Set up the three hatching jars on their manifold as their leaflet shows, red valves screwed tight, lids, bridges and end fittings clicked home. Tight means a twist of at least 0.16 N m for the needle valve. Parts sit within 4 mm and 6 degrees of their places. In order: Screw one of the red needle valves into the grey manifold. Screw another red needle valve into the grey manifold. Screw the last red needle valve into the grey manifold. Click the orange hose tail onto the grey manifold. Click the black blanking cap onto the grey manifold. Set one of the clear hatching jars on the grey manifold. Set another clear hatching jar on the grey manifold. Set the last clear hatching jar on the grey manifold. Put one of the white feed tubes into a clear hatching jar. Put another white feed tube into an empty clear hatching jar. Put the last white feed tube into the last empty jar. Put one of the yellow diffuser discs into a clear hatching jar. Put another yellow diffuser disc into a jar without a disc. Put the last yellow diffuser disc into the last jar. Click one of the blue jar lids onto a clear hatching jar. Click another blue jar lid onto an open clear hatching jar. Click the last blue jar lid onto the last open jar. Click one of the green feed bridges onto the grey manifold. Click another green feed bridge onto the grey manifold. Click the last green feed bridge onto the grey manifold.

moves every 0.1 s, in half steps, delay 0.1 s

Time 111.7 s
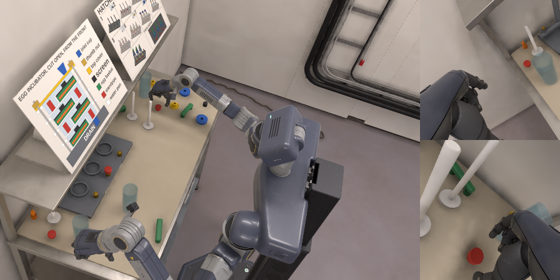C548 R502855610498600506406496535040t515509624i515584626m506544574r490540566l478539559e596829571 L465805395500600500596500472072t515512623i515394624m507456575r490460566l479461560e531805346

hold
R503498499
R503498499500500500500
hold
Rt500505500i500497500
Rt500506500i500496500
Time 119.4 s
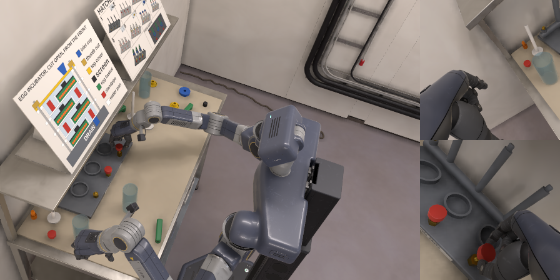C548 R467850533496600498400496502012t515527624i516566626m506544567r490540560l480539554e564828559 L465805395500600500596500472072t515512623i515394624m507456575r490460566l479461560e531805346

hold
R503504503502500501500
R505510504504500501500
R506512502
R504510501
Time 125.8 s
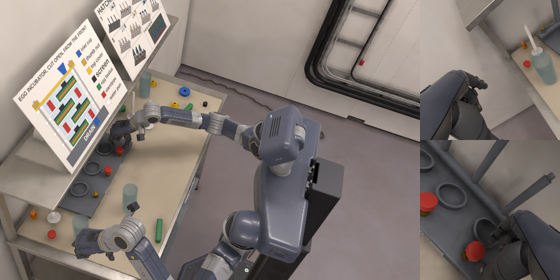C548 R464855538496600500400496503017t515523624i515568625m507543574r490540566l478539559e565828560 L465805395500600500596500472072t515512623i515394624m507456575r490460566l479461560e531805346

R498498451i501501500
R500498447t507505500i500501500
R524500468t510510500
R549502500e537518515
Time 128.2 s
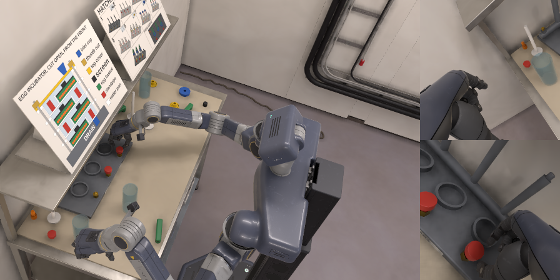C548 R464855538496600500400496502017t515524624i515569625m507543574r490540566l478539559e565828560 L465805395500600500596500472072t515512623i515394624m507456575r490460566l479461560e531805346

hold
Rt502503500i500501500
R503500497
R504500482t502503500
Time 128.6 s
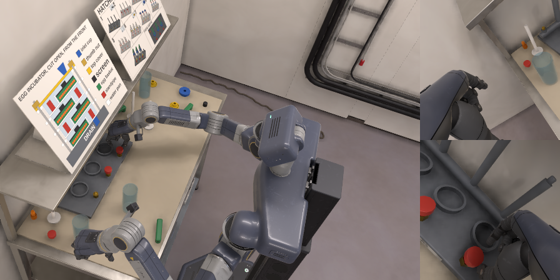C548 R464854538496600500400496503019t514522624i515570625m507543574r490540566l478539559e564827560 L465805395500600500596500472072t515512623i515394624m507456575r490460566l479461560e531805346

R504500465t503503500
R501500449t505504500
R499498444t509505500
R523500466t511510500
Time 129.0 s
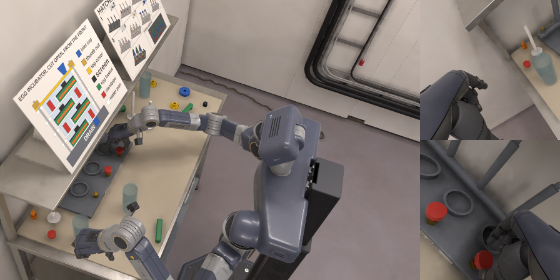C548 R464854532496600500400496503025t510516625i515570625m507543574r490540566l478539559e563828558 L465805395500600500596500472072t515512623i515394624m507456575r490460566l479461560e531805346

R549504500t506509499
R541502529t500501500
R515498541t497498500e518496515
R507498551
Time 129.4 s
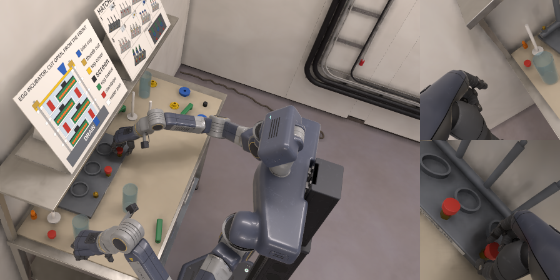C548 R470855531495600499400495502017t518526624i516574626m507543574r490540566l478539559e567831559 L465805394500600500596500472072t515512623i515394624m507456575r490460566l479461560e531805345

R506500555t498498500i499493499
R484498528i500490499
R458496498
R469496474i500499500
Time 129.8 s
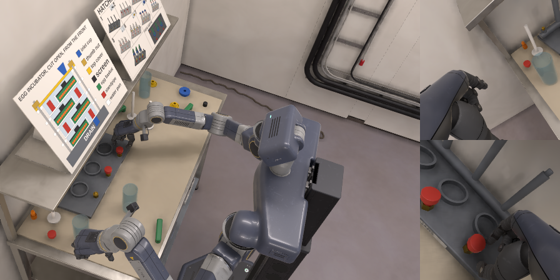C548 R467855539496600500400496503017t515524624i515569625m507543574r490540566l478539559e568830561 L465805395500600500596500472072t515512623i515394624m507456575r490460566l479461560e531805346

R493498461i500501500
R498498451i500502500
R497498450t505503500
R518500473t506507499e504504501
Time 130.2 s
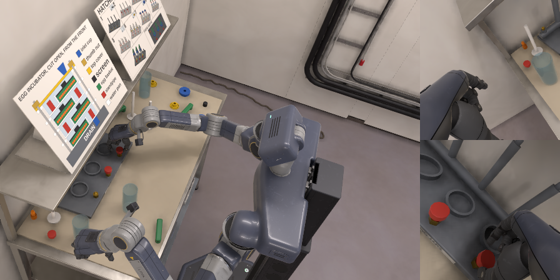C548 R465854531496600500400496503023t512519625i515570625m507543574r490540566l478539559e563829558 L465805395500600500596500472072t515512623i515394624m507456575r490460566l479461560e531805346

R541502504
R532500528t500501500
R509500539
R506500549
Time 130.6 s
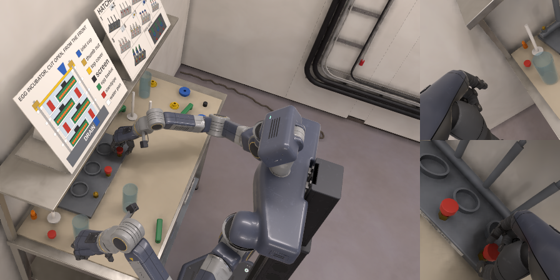C548 R469855531495600500400495502018t516524624i516572626m507543574r490540566l478539559e566830560 L465805394500600500596500472072t515512623i515394624m507456575r490460566l479461560e531805346

R507500551i499496500
R488500528i500494499
R465496498i500497500
R471496473i500499500
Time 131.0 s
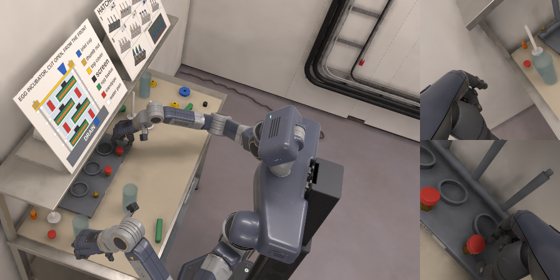C548 R467855539496600500400496503017t515524624i515569625m507543574r490540566l478539559e568830561 L465805395500600500596500472072t515512623i515394624m507456575r490460566l479461560e531805346

R493498459i500501500e484494492
R500498451t502501500
R498498451t506503500
R516500472t507506499
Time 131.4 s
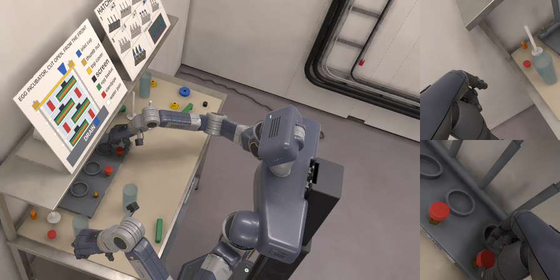C548 R465854531496600500400496503022t512519625i515570625m507543574r490540566l478539559e563828559 L465805395500600500596500472072t515512623i515394624m507456575r490460566l479461560e531805346

R540502501t503504499
R532500528t500501500
R511498540
R506500549t498499500
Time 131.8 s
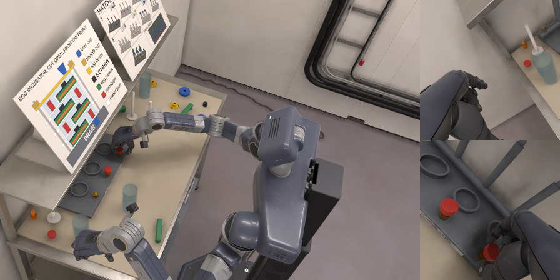C548 R469855531495600500400495502018t516524624i516572625m507543574r490540566l478539559e566831559 L465805394500600500596500472072t515512623i515394624m507456575r490460566l479461560e531805346

R509500552500500500500i499496500
R497500520500490500500t499500500i499494499e501488509
R482498485500478500500i500497500
R484498473500470500500i500499500
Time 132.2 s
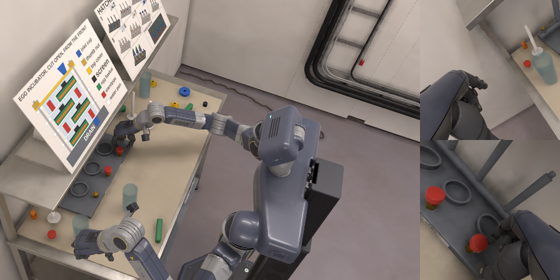C548 R469855538496600500400496497018t515524624i515570625m507543574r490540566l478539559e569830561 L465805395500600500596500472072t515512623i515394624m507456575r490460566l479461560e531805346

R495498477500468500500
R501498490500468500500
R503498499499470502500
R502498501499482502500
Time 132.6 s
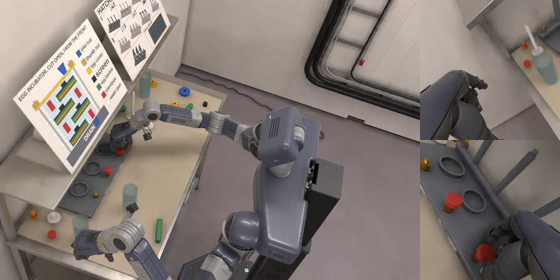C548 R467855534496600499404496473017t515524624i515570625m507543574r490540566l478539559e566828561 L465805394500600500596500472072t515512623i515394624m507456575r490460566l479461560e531805346

hold
hold
hold
R502498501500500500500t500504500i500495500
hold
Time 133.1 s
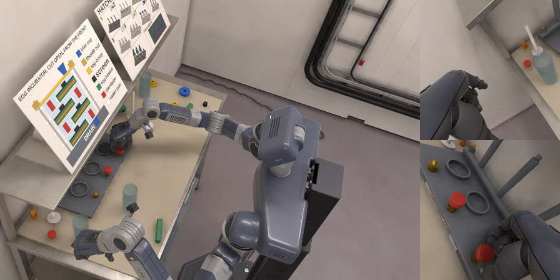C548 R467855534496600498405495469017t515524624i515570625m507543574r490540566l478539559e566827561 L465805394500600500596500472072t515512623i515394624m507456575r490460566l479461560e531805346

Rt500504500i500495500
R503500499t501506499i501493499
Rt502520494i503480493m500500498r500501498l500501498
Rt503532487i505469486m500500497r500500497l501500497
Rt504536485i506466484m500500497l501501497
Rt504536485i506466484m500500497r500500497l501501498
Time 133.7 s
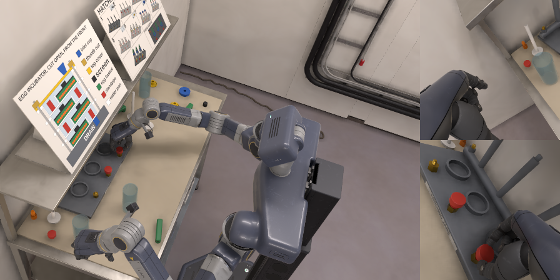C548 R467855534496600499405496468012t515527624i516565625m507543572r490540564l479539558e565827561 L465805395500600500596500472072t515512623i515394624m507456575r490460566l479461560e531805346

Rm500500497r500500497l501501498
Rm500500497l500500498
Rm500500497r500500497l500500498
hold
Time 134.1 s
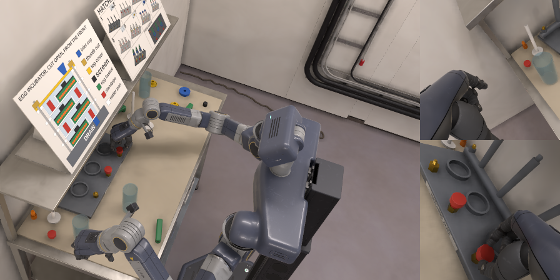C548 R467855533496600499405496468012t514527624i515565625m507543568r491540560l479540554e565827561 L465805394500600500596500472072t515512623i515394624m507456575r490460566l479461560e531805346

R502498501500506500500m500500497r499501497l500501498
R502498501500520500500
R502498501500528500500m500500497l500501498
R502498501499530502500
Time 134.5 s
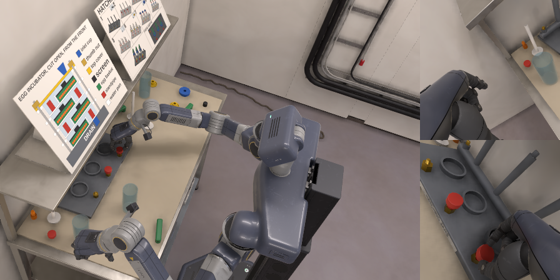C548 R467855533496600499403496477012t513527624i515565625m507543565r490541557l478541552e566828561 L465805395500600500596500472072t515512623i515394624m507456575r490460566l479461560e531805346

R502498501499532502500t507536485m500501498r500501499l500501499
R501498503500532500500e496498499
R501498503502532501500
R503498503502532501500t510536485m500501500r500502499
